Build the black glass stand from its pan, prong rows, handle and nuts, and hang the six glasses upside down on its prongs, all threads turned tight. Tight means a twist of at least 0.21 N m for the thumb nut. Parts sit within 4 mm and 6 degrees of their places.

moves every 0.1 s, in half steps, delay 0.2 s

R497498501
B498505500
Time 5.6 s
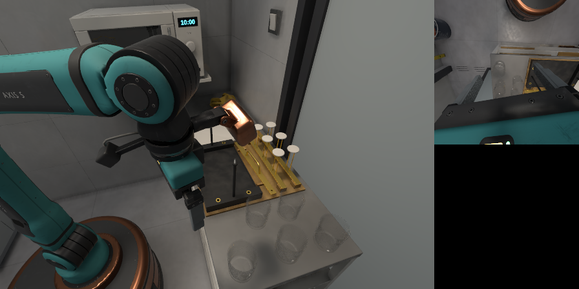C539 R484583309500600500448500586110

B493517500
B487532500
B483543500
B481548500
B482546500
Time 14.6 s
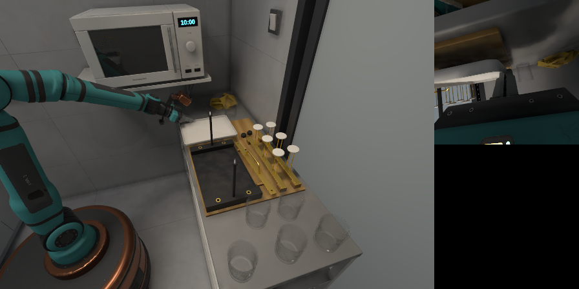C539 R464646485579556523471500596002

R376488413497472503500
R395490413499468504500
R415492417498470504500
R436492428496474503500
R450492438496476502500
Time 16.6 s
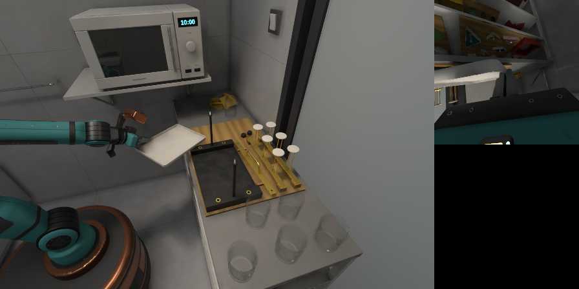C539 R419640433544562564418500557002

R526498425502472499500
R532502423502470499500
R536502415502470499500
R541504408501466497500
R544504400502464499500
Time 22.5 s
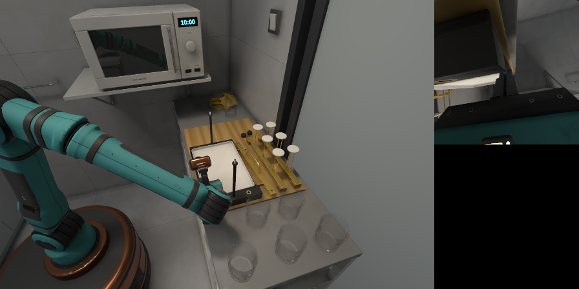C539 R483653379477555580404501472002

R499506496492502498500
R499508496488502497500
R499510498487502496500
R499514496485500496500
R499516496485500496500
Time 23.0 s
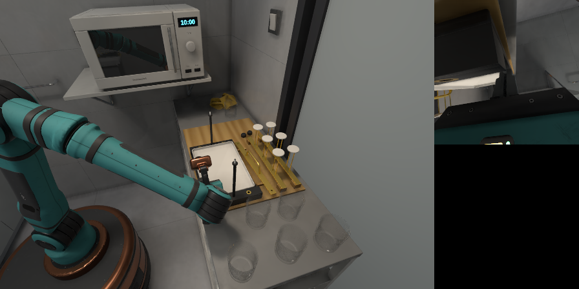C539 R483653379478557579404500473002

R499516496485502496500
R499518496
hold
hold
R498506499496500499500
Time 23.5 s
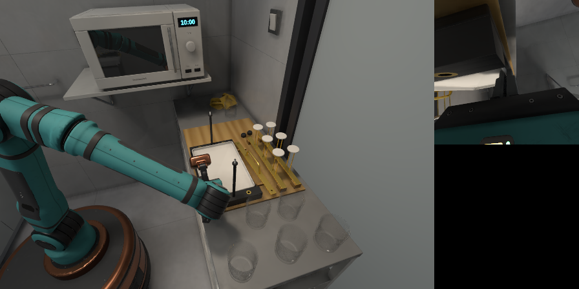C539 R483653379479560577404501473002

R498496499500500500500
R499494498
R499492496
R497492495
R497494497500500500500
R497500497498500499500
R498502499495500496500
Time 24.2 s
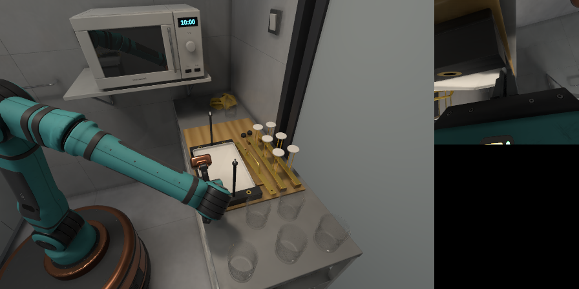C539 R483653378478561577404500473002

R498502501493500496500
R498502501492500498500
R498504501492500498500
R498504501492500498500
hold
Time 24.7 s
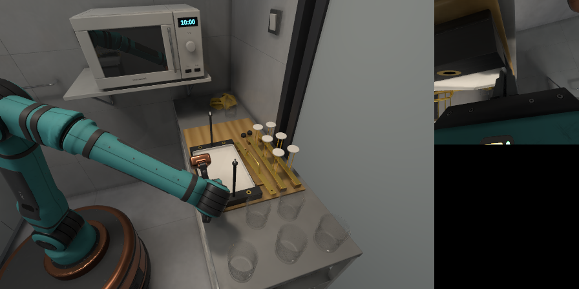C539 R483654378479564574404500473002

hold
hold
R498498499501500498514
hold
hold
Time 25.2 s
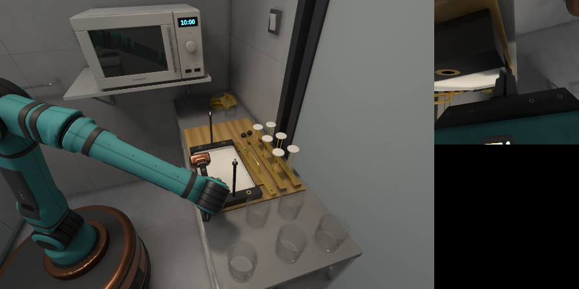C539 R483654378480567571404500473002

hold
R499496502
R498486501
R498470501
R498442501498504501500
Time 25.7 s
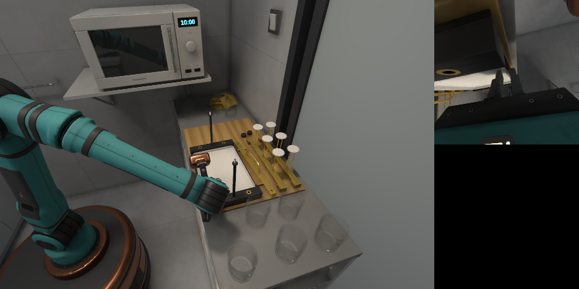C539 R483654378480567572404500473016

R501420504491508502512
R505422512478526504500
R512438519464544505518
R515456526456562505500
R520464529455570502510
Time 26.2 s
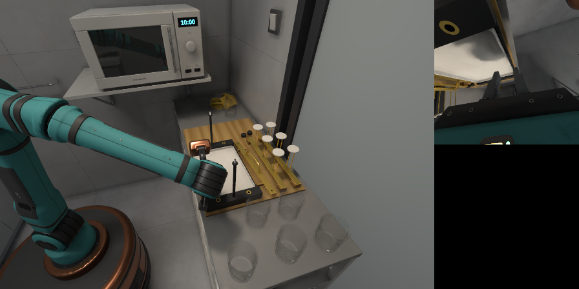C539 R484641379485572567402496483038

R529466531462576497500
R539466535471580493506
R558464541481580486500
R575462546489582481500
R599458553497582477500
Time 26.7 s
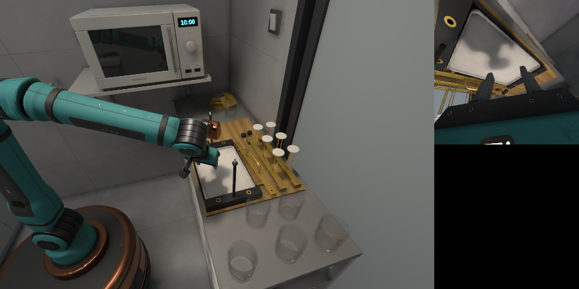C539 R491633386516589542408498539056

R615456560507580474500
R629456567518578468500
R638458570527572466503
R638474567528558469500
R634492559526542475500
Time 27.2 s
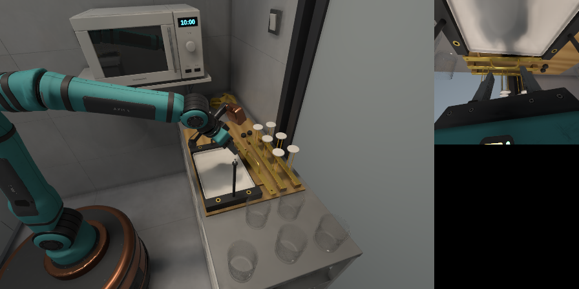C539 R518624401556580522454508589059

R610514544517524483500
R579524528
R542518514
hold
R502498501
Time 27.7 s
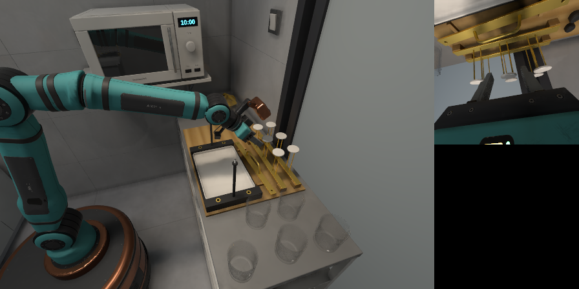C539 R540625410568571519473500596059

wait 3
R498498501
hold
hold
R503504503500500500496
R513516504500500500488
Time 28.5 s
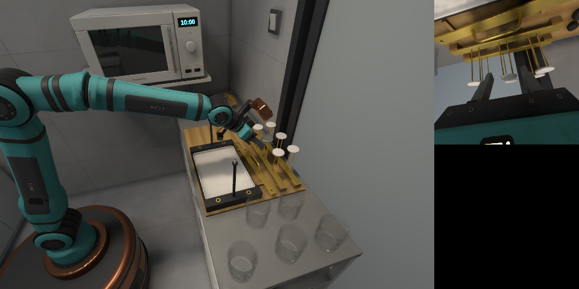C539 R542626410569570519473500596059

R531536509
R542550512499500502496
R544552514
R536542512
R523524508
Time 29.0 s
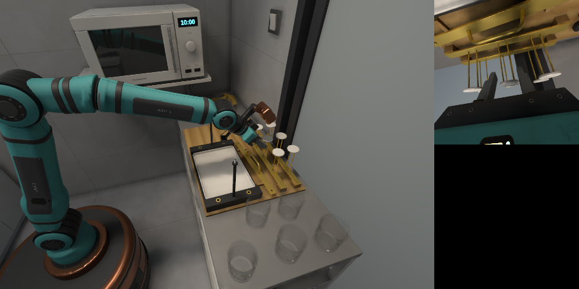C539 R548633411568571519473500596043

R511512505
hold
hold
R498496499500500500460
R498498499500500500460
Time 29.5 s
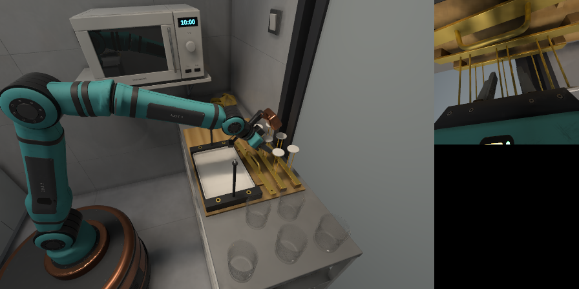C539 R552638413568571519473500596043

R500498500500500500460
R498498501500500500473
hold
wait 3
R498490501
R498480499
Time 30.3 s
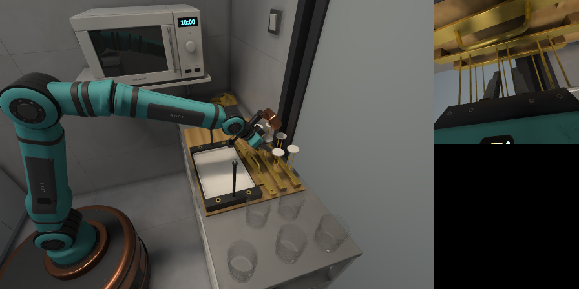C539 R552638413568571519473500596027

R496454499
R488432497
R465420492
R434428484
R401450476
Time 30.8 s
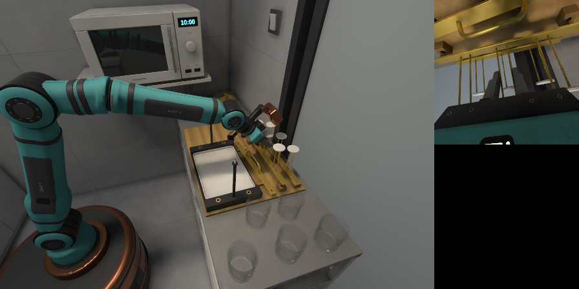C539 R551630413568571519473500596027

R379470470
R374504467
R382528469
R411536477
R442528486
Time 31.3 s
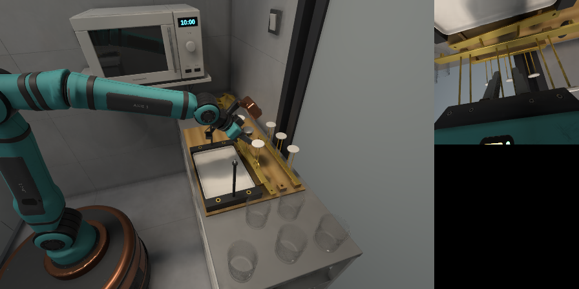C539 R528624406568571519473500596027

R473514492
R488504497
hold
hold
hold
hold
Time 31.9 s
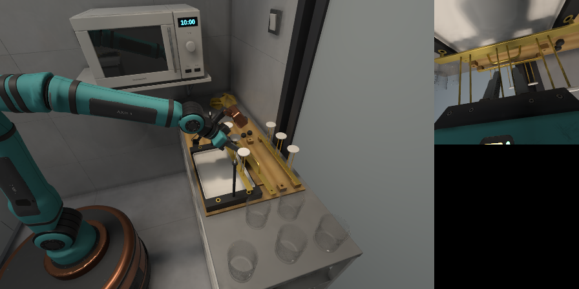C539 R519629404568571519473500596027

hold
R498498499
R498500499
R499504498
R498506499
R498506499
R498508499
R498508499
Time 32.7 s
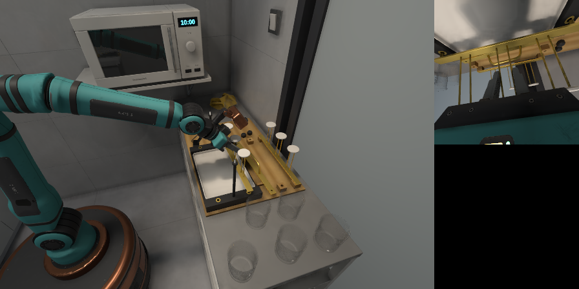C539 R519630404568571519473500596027

R498510499
R498510501
R498510501
R498508501
R498508499
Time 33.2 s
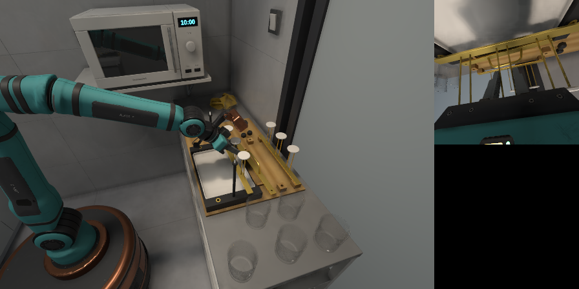C539 R519633404568571519473500596027

R498506499
hold
hold
hold
R498498501500500500531
hold
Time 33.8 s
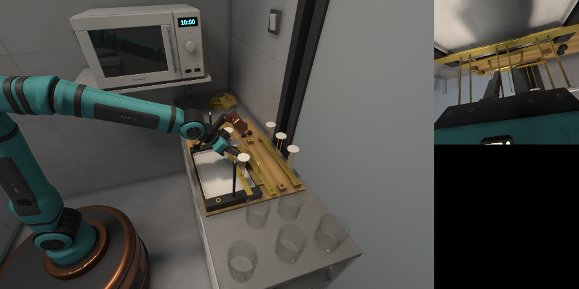C539 R519635404568571519473500596027

hold
hold
R492490498
R487476496
R477446494
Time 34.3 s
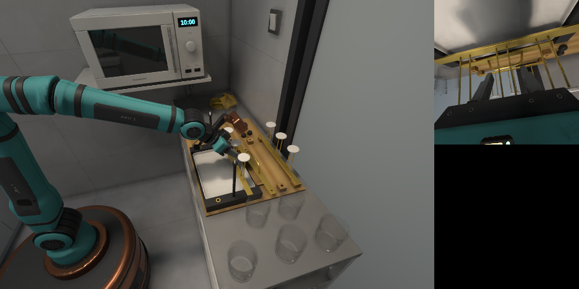C539 R519635404568571519473500596058

R467412491
R477388494
R499382502
R546412515
R596460527
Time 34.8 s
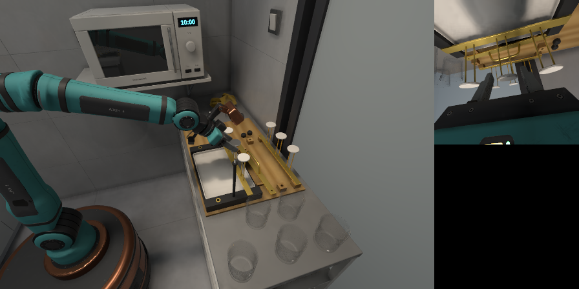C539 R514622402568571519473500596058

R633502535
R653524541
R652530542
R650538544
R630542538499500496500
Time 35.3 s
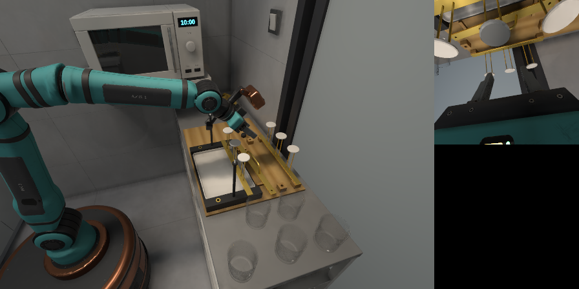C539 R536613408567572519473500596058

R602540530
R561528519
R526512509
hold
hold
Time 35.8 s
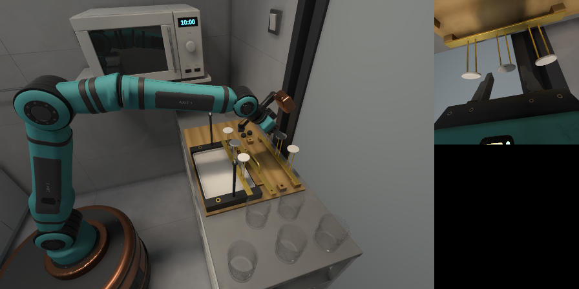C539 R563622416568571518473501596058

hold
hold
R500506500500500500497
R504520501500500500489
R508544502
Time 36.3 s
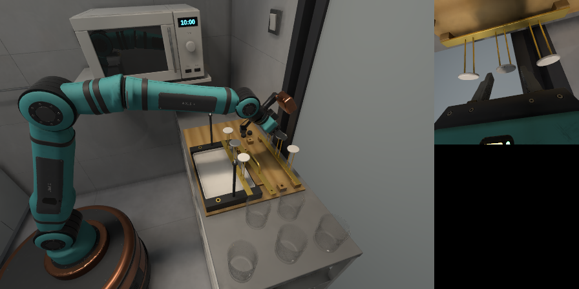C539 R564623416568571519473501596058

R511560505502500501496
R511562505
R511558505
R507538504
R499514502
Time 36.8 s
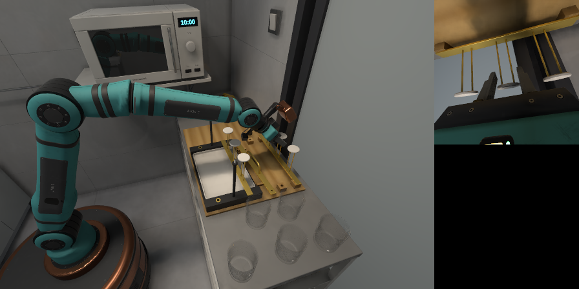C539 R567636417568571519473500596043

R498502501
hold
R498498501500500500460
R498496499500500500460
R498496499500500500467
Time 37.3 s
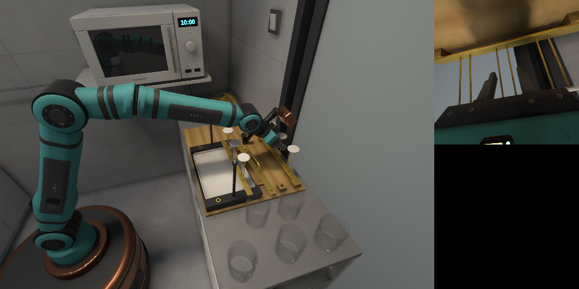C539 R567638417568571519473500596043

hold
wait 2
R498488501
R498476501
R496446501
R492418500
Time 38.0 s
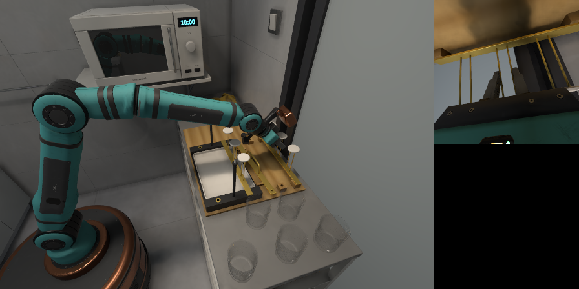C539 R567637417568571519473500596027

R480390497
R467372493
R452366487
R438366483
R424374481
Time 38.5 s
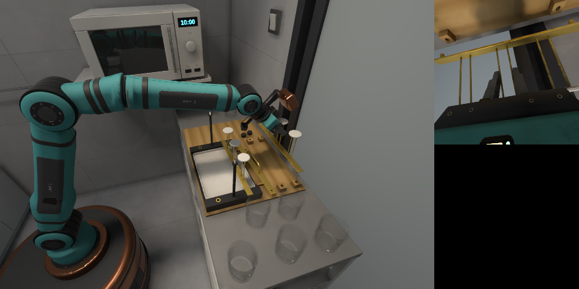C539 R564617416568571519473500596027

R413382478
R399398474
R390412471
R376426468
R368436465
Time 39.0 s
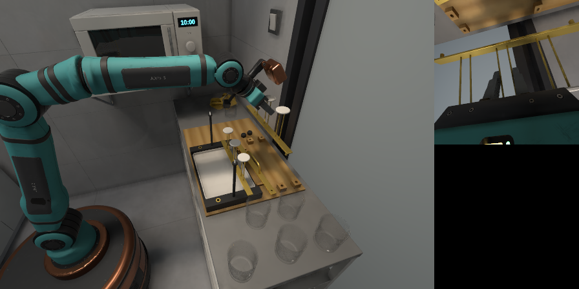C539 R545591411568571519473500596027

R361444461
R359452463
R357470462
R359492463
R369520464
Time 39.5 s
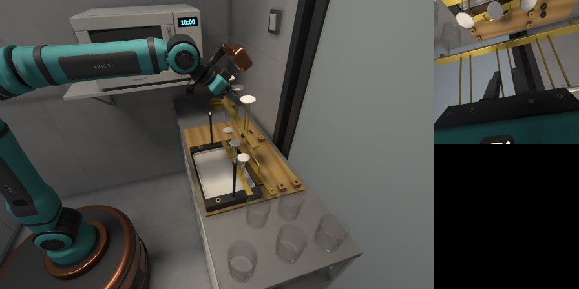C539 R512578402568570519473500596027

R384546468
R419580477
R454608487
R485632496
R500644500
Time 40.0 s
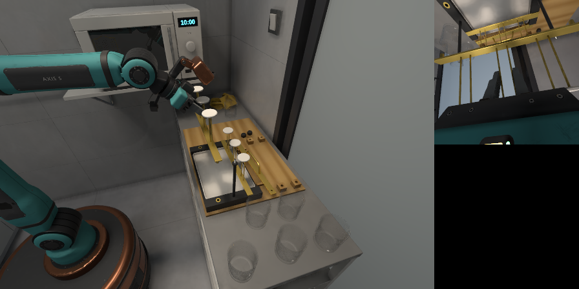C539 R490588396568570519473500596027

R504646501
R506644502
R504616501
R502584501
R498542499
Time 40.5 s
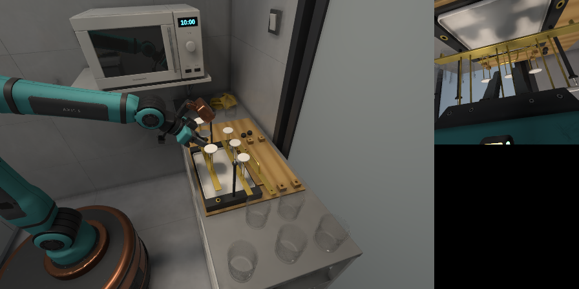C539 R491623396568571519473500596027

hold
hold
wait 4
R496498499
R496500499
R496502499
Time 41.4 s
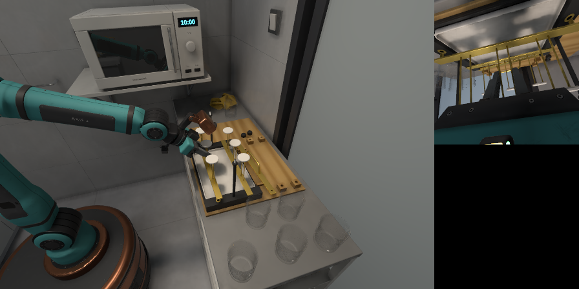C539 R491629396568571519473500596027

R496504499
R498506499
R498508499
R498508499
R498508499
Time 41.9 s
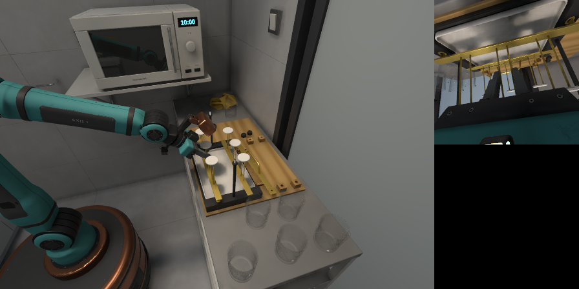C539 R491631396568571519473500596027

R498508499
R498510499
R496510499
R496510499
R498508501
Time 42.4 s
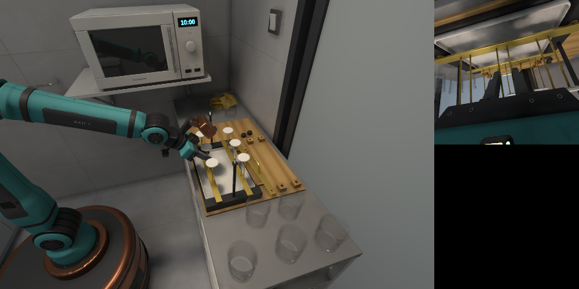C539 R491634396568571519473500596027

hold
hold
hold
R498496499
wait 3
R498498499500500500531
hold
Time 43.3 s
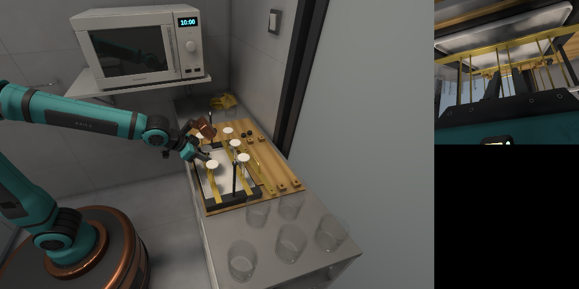C539 R491635396568571519473500596027

hold
hold
R496492499
R488482497
R481460495
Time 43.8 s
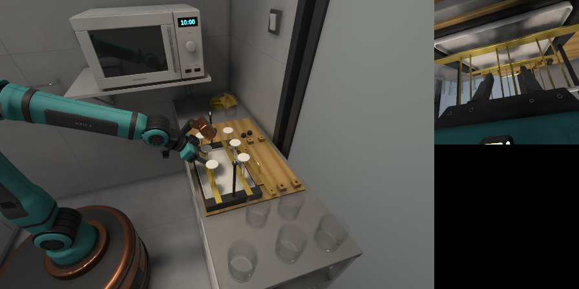C539 R491635396568571519473500596058

R469428491501500498500
R469400491498498499500
R481382495495496503500
R507396504487486511493
R540436514472470519500
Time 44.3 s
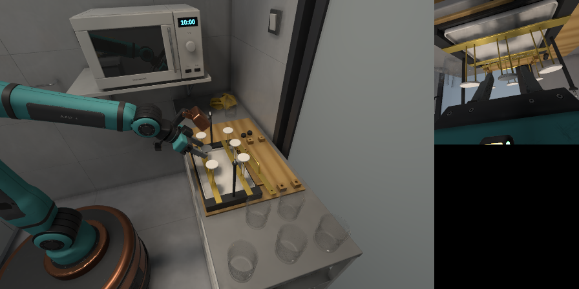C539 R486622394568571519472500596058

R567478521459454529494
R581504522455444534500
R586514523456438537494
R584514523458434538500
R584514525462432539497
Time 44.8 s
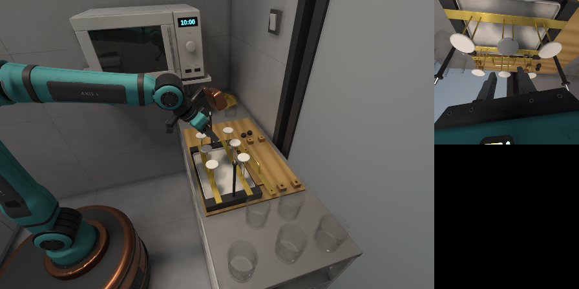C539 R498612398547587516444516581039

R585516525466432540500
R586516522473430539500
R586516522476428541500
R585516523480426542500
R586516525484428543500
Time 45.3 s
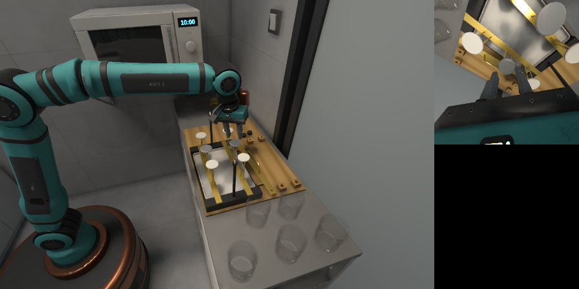C539 R518616403512599506407509536036

R584518523490430543500
R580522522495434540500
R565536518497442536500
R535568509499460524500
R506588501499478514500
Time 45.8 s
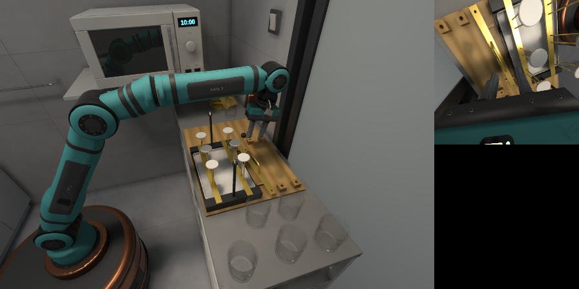C539 R537621408480598494404479481036

R489578496501492504500
R489552496
R492526497
hold
hold
